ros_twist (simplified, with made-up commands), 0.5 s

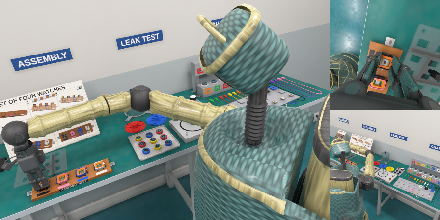R 763 283 823, 1 0 -100, 86 -51 1, 31. Base. Camera -84 485 1459, 56 -67 -49, -80 -59 -11

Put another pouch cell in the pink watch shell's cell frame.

twist: {linear: {x: -0.013, y: -0.060, z: 0.030}, angular: {x: 0.00, y: 0.00, z: -0.16}}
gripper: {position: 0.031}
cmd_vel: {linear: {x: 0.000, y: 0.000}, angular: {z: 0.000}}
